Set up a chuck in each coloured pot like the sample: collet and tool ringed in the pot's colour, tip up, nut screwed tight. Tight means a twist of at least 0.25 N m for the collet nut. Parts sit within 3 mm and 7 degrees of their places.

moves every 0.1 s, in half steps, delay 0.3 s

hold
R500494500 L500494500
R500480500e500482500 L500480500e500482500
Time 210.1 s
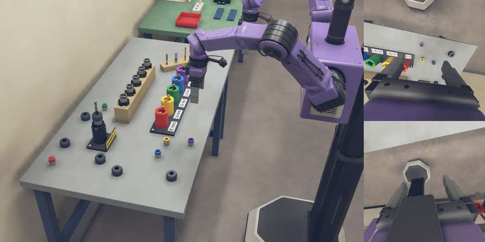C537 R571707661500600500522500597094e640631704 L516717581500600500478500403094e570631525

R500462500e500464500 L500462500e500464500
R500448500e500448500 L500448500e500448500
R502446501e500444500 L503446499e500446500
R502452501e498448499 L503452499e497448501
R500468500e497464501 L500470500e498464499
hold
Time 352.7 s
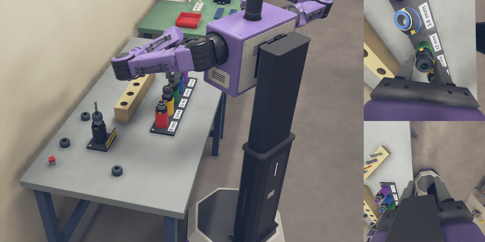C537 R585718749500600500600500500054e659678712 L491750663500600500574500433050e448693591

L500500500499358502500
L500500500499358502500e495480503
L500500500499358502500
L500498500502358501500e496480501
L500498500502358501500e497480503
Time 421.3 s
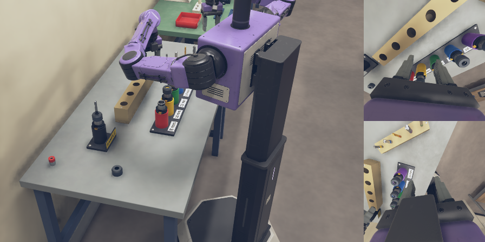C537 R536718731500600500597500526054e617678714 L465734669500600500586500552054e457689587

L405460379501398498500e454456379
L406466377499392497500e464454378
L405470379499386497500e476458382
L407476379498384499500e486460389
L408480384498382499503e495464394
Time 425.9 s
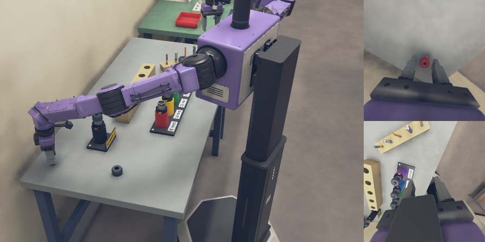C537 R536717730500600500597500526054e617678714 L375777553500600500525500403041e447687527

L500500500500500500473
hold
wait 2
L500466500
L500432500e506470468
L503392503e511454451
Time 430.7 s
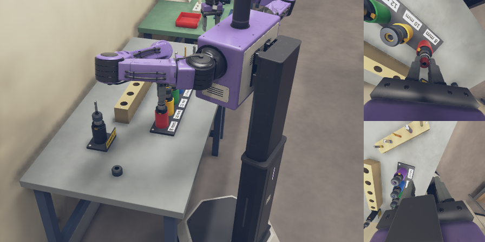C537 R536717730500600500597500526054e617678714 L480746617500600499525499403024e442669545

Le499510496
hold
hold
hold
L500500500
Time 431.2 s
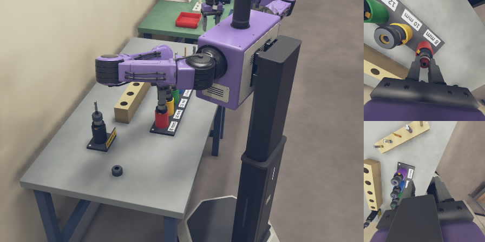C537 R536717730500600500597500526054e617678714 L480749617500600500525500403024e442671546

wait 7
L500500500500500500516
hold
hold
hold
hold
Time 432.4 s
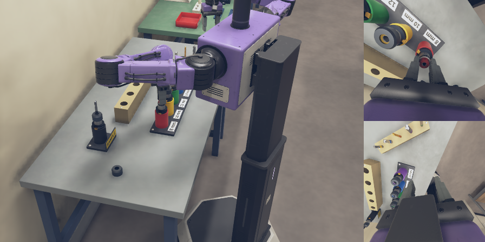C537 R536717730500600500597500526054e617678714 L480749617500600500525500403040e442672545

L496488505
L488468511
L468456515
L448456511e501480477
L426472488e504494453
L411486456500500500504e508502419
L404502424e516512392
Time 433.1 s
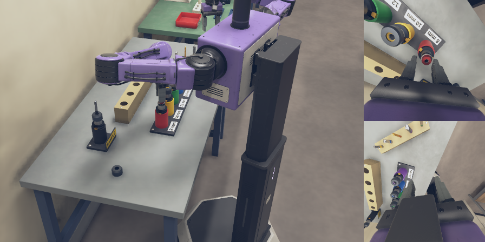C537 R536717730500600500597500526054e617678714 L478745618500600500525500403040e442669546

L405512408e524516380
L412522398498500499503e533520385
L419524396498500499510e541516387
L425530391e550516392
L432530389500500500507e558514394
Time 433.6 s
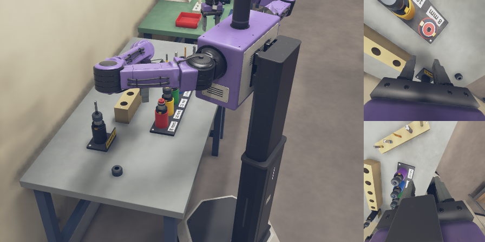C537 R536718730500600500597500526054e617678714 L460742609500600501525501403044e445670528

L440534383e564514402
L447536381499500502503e568512410
L454540377
L460542377
L471548378498498499500
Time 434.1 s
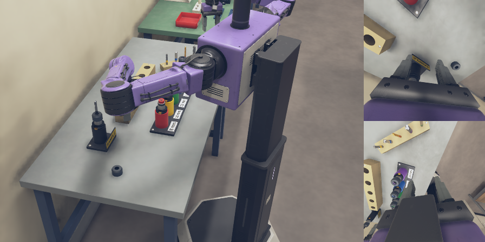C537 R536717730500600500597500526054e617678714 L444748586501600501525501403061e456673505

L478552380
L490558384
L499562393
L515562417
L525554445
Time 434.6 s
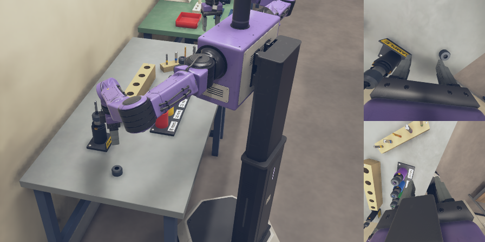C537 R536717730500600500597500526054e617678714 L436758560500600501525500403064e471675489

L527538473
L518520489
L508508496
hold
hold
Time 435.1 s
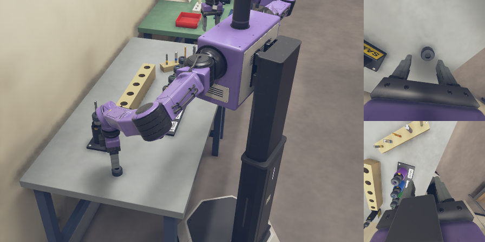C537 R536717730500600500597500526054e617678714 L439770544500600500525500403064e481676483

L500500500
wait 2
L501524496500502500496
L502546492500502500493
L503560490
L502552494
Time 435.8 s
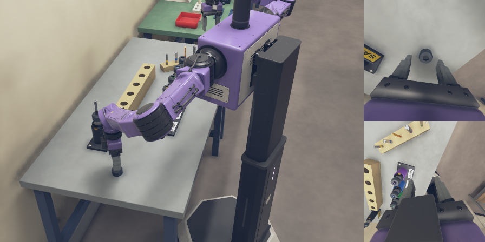C537 R536717730500600500597500526054e617678714 L440771543500600500525500403064e482676482

L501534498
L500518500
hold
L500502500
hold
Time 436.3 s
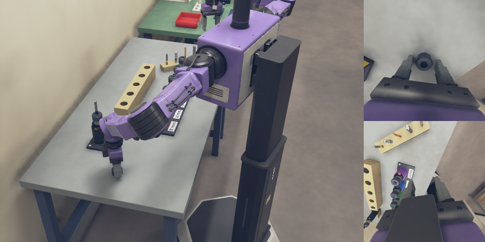C537 R536717730500600500597500526054e617678714 L440781542500600500525500403057e477676485

L500500500500498500460
L500500500500500500460
L500500500500500500460
L500500500500500500490
L500500500500500500490
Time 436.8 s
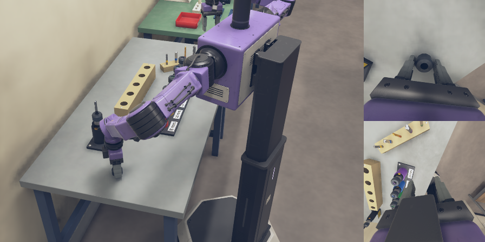C537 R536717730500600500597500526054e617678714 L440781542500600500525500403041e477676485

L500500500500500500490
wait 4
L500470500
L497440503
L483414520
L470410543
L471414575
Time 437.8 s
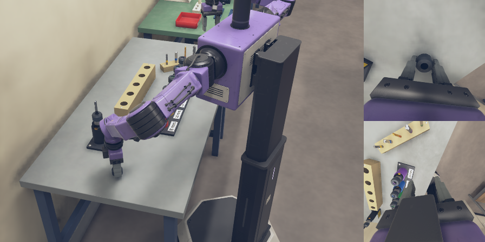C537 R536717730500600500597500526054e617678714 L440781542500600500525500403041e477676485

L483420602
L501430618
L516438626
L528444628
L536450628e424492577
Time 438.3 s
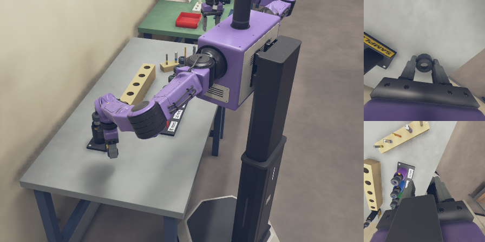C537 R536717730500600500597500526054e617678714 L436763552500600500525500403041e476676486

L545454625e429492583
L552458625e431492590
L561462621e435488597
L568464619e441484603
L576464613e448482607
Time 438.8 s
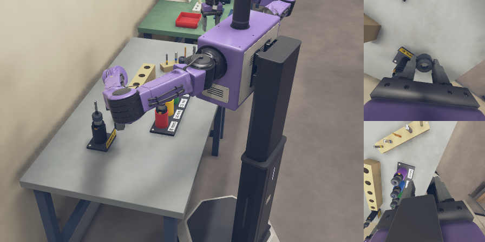C537 R536717730500600500597500526054e617678714 L441751579500600499525500403041e459674501

L583464609e456480614
L590466603e465476615
L594470596e475474622
L595474578e485476610
L592480555e492480587
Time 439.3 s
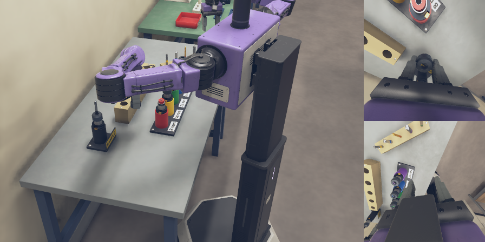C537 R536717730500600500597500526054e617677714 L456743604500600499525499403041e446670523

L576490519e497490545
L558500489
L534502477
L516502482
hold
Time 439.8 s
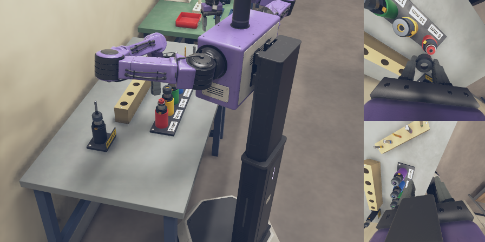C537 R536718731500600500597500526054e617678714 L476738620500600499525500403041e443666545

hold
hold
hold
hold
L499520497
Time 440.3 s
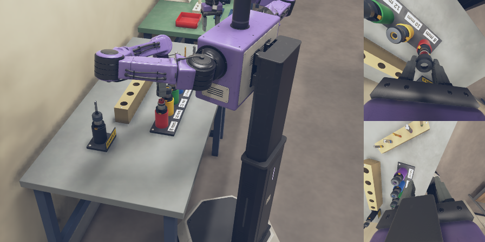C537 R536717730500600500597500526054e617678714 L480739617500600500525500403041e443665544

L500538500
L500550500e497532503
L499544502
L500538500
L501532498
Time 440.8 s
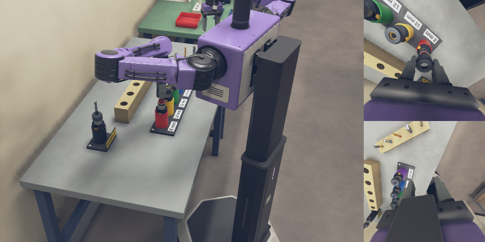C537 R536717730500600500597500526054e617678714 L480741617500600500525500403041e443667544

L501522498
hold
hold
hold
L500502500500546500500e499510497
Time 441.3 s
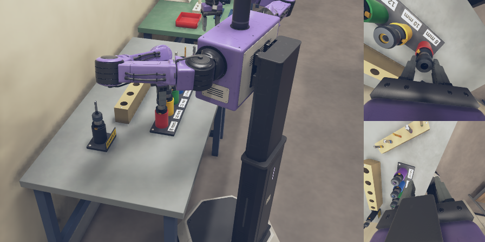C537 R536717730500600500597500526054e617678714 L480750617500600500525500403041e442672545

L500502500500592500500
L500502500500630500500e501524496
L500502500500640500500
L500502500500642500500e502528494
L500502500500642500500
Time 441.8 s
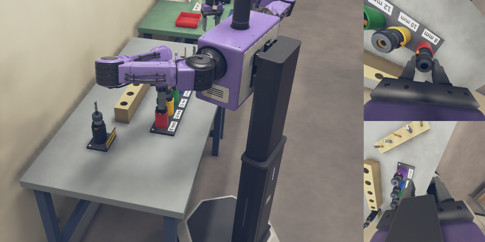C537 R536717730500600500597500526054e617678714 L480750617500600500504500400041e442673545

L500502500500642500500e502530492
L500502500500642500500
L500502500500644500500e502526492
L500502500500644500500
L500502500500644500500e504524495
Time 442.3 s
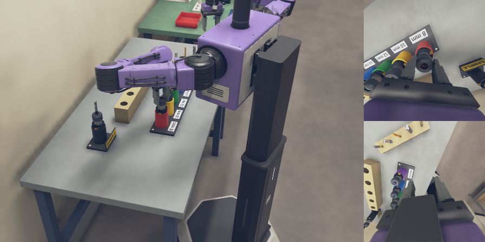C537 R536717730500600500597500526054e617678714 L480750617500600500417500445041e443677544

L500502500500642500500
L500502500500642500500e504526493
L500502500500642500500
L500502500500642500500e506528495
L500502500500642500500
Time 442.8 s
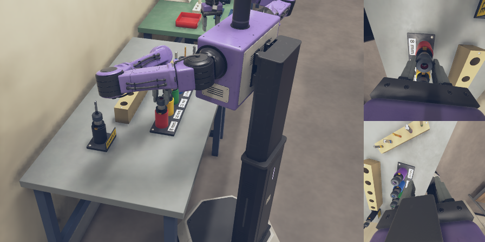C537 R536717730500600500597500526054e617678714 L480750617500600500411500545041e443682543

L500502500500642500500e506526495
L500502500500642500500
L500502500500642500500e506526494
L500502500499642502500
L500502500499642502500e508526496
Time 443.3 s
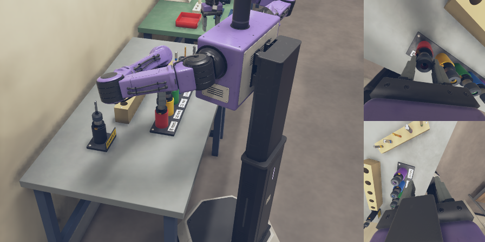C537 R536717730500600500597500526054e617678714 L480750617500600500494500600041e444686541

L500502500499644502500
L500502500500644500500e508524496
L500502500500642500500
L500502500500642500500e508524496
L500502500499642502500
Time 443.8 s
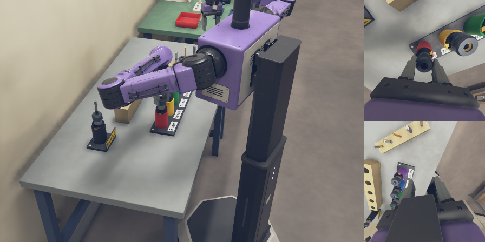C537 R536717730500600500597500526054e617678714 L480750617500600501583500556041e445691540

L500502500499642502500e509524499
L500502500499634502500
L500502500499596502500
L500502500500552500500
hold
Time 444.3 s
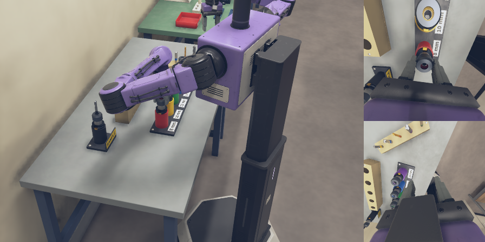C537 R536717730500600500597500526054e617678714 L480750617500600501590500456041e446694540

hold
hold
L500500500
hold
hold
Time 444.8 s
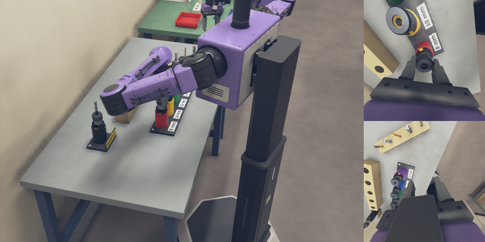C537 R536717730500600500597500526054e617678714 L480750617500600500564500423041e447696539

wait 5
L500500500500500500514
L500500500500500500509
hold
hold
hold
L500500500500472500500
L500502500500426500500e497490503
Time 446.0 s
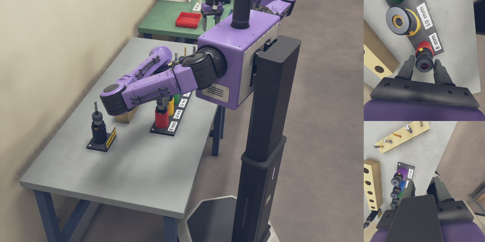C537 R536717730500600500597500526054e617678714 L480750617500600500564500423050e447696539

L500502500500386500500
L500502500500366500500e494484505
L500500500500360500500
L500498500500358500500e494482505
L500498500500358500500e494480505
L500500500500360500500e497488503
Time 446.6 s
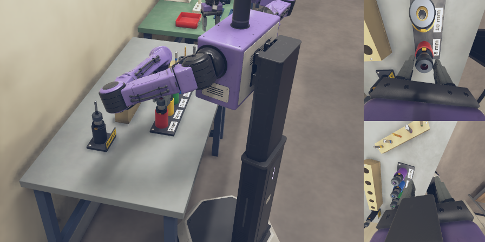C537 R536717730500600500597500526054e617678714 L480750617500600500594500466050e446693540

L500500500500360500500
L500500500500360500500e495482503
L501498498500360500500
L500498500500360500500e496484505
L500498500500360500500
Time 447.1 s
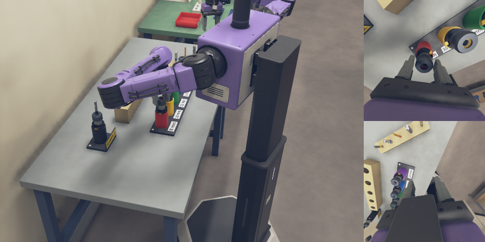C537 R536717730500600500597500526054e617678714 L480750617500600500577500564050e445690541

L500500500500360500500e496484505
L500500500500358500500
L501500498500358500500e497484503
L500498500500358500500
L500498500500360500500e497484503
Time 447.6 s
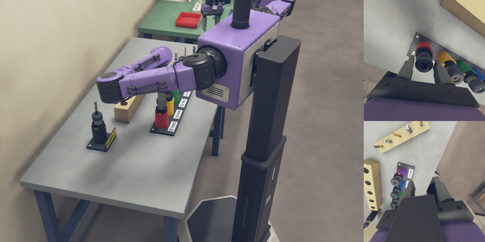C537 R536717730500600500597500526054e617678714 L480750617500600500483500599050e444685542

L500498500500360500500
L500500500500360500500e498480508
L500500500500384500500
L500500500500424500460
L501500498500464500460
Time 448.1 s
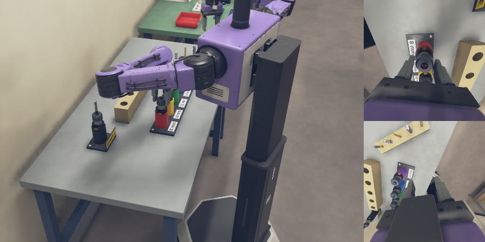C537 R536717730500600500597500526054e617677714 L480750617500600500406500535050e443681543

L501500498500488500460
hold
hold
L500500500500530500500e500510494
L500500500500574500500
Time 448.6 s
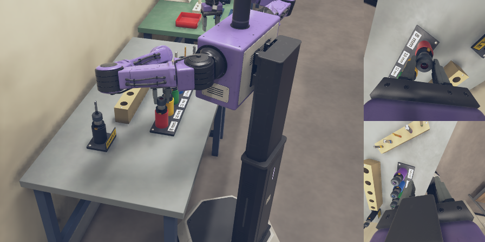C537 R536717730500600500597500526054e617678714 L480750617499600500402499481041e443678544

L500500500500616500500e502522492
L500500500500636500500
L500500500498642499500e502526492
L500500500498642499500
L500500500498642499500e504526495
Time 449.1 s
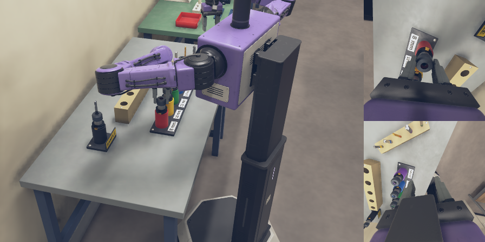C537 R536717730500600500597500526054e617677714 L480750617499600500401499514041e443679543

L500500500500642500500
L500500500500644500500e505526491
L500500500500644500500
L500500500500642500500e506522495
L500500500500642500500e504520493
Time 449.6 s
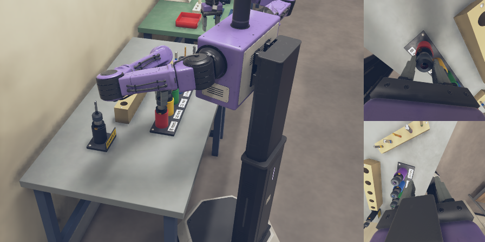C537 R536717730500600500597500526054e617678714 L480750617500600500463500593041e444684542

L500500500500642500500
L499500502500644500500e505520497
L499500502500644500500e507522498
L499500502499642502500
L499500502500642500500e508524496
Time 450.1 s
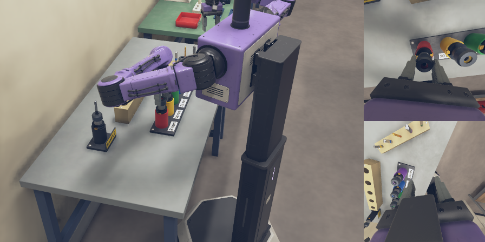C537 R536717730500600500597500526054e617678714 L480750617500600500563500578041e444689541

L499500502500642500500
L500500500500642500500e508524496
L500500500500642500500
L500500500500614500500e507518498
L502500501500568500500
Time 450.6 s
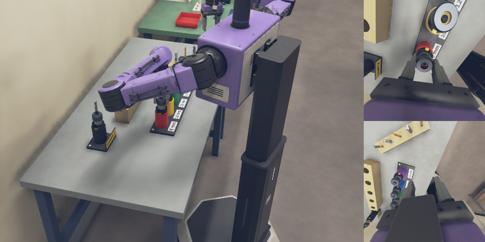C537 R536717730500600500597500526054e617677714 L480750617500600500599500484041e446693540

hold
L502500501500506500500
hold
hold
L502500501500500500514
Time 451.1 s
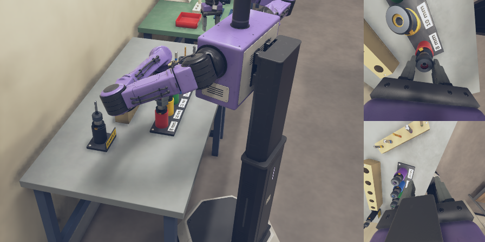C537 R536717730500600500597500526054e617677714 L480750617500600500564500423041e447696540

L502500501502500501509
hold
hold
hold
L500500500500470500500
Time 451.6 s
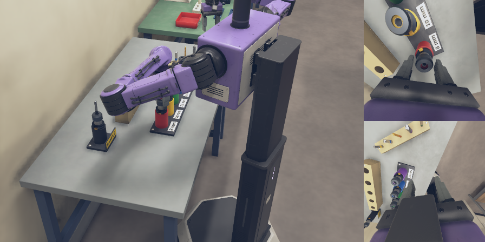C537 R536717730500600500597500526054e617677714 L480750617500600500563500423050e447696540

L500500500500426500500e495488503
L500498500500384500500
L500498500500366500500e494482506
L500500500500360500500
L500500500501360498500e496486501
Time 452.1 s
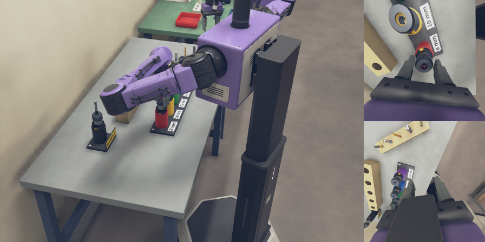C537 R536717730500600500597500526054e617677714 L480750617500600501574501433050e447695540

L498500499500358500500
L498500499500360500500e495484503
L500500500500360500500
L500500500502360501500e497486503
L500498500502360501500
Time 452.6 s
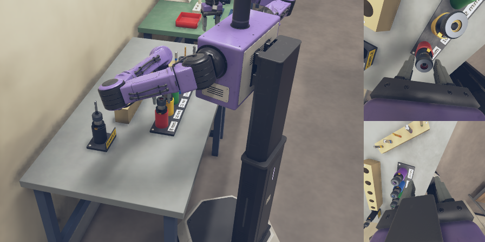C537 R536717730500600500597500526054e617677714 L480750617500600500596500528050e445691540

L500500500500360500500e496484505
L500500500500358500500
L500500500500358500500e496486505
L500500500500358500500
L501500498501360498500e497484501
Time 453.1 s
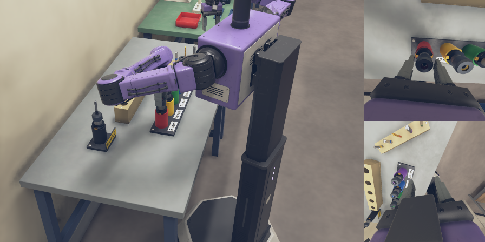C537 R536717730500600500597500526054e617677714 L480750617499600501525500597050e444687541

L501500498500360500500
L501498498500360500500e497482503
L500498500500360500500
L500500500500360500500e497484503
L500500500500384500500
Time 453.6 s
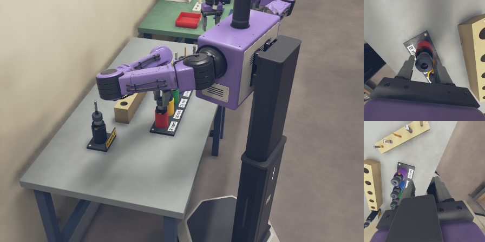C537 R536717730500600500597500526054e617677714 L480750617500600500429500570050e443683542

L500500500500424500460
L500498500500464500460
L500500500500488500460
L500500500500496500490
L500500500500500500490
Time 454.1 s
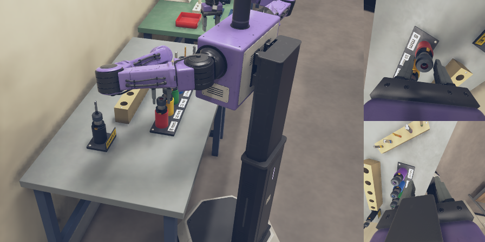C537 R536717730500600500597500526054e617678714 L480750617499600500401499486046e443678544

L500500500500530500490e501512496
L500500500500576500500
L500500500500616500500e502522492
L500500500500636500500
L500500500500640500500e504520495
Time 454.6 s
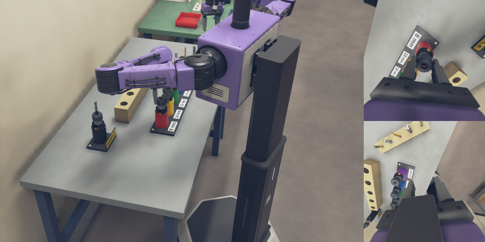C537 R536717730500600500597500526054e617678714 L480750617500600500401499483040e443678544

L500500500500642500500e504524493
L500500500500642500500
L500500500498644499500e504522495
L500500500498644499500
L500500500498644499500e504522495
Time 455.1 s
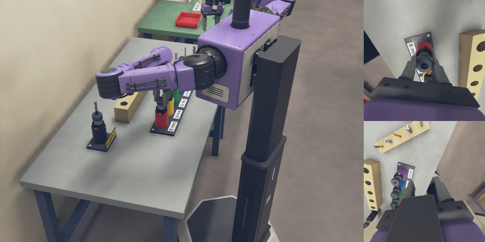C537 R536717730500600500597500526054e617677714 L480750617499600500428499570040e443683542

L500500500500642500500
L500500500500642500500e506524495
L500500500500642500500
L500500500500642500500e506524494
L500500500500642500500
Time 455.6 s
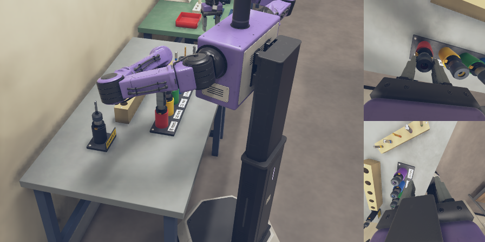C537 R536718730500600500597500526054e617678714 L480750617500600500525500597040e444687541

L500500500499644502500e508526496
L500500500499644502500
L500500500499644502500e507522498
L500500500500642500500
L500500500500642500500e507522498
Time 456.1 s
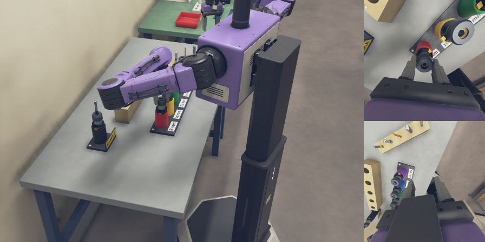C537 R536717730500600500597500526054e617677714 L480750617500600500597500526040e445691540

L500500500500612500500
L500500500499568502500
hold
hold
hold
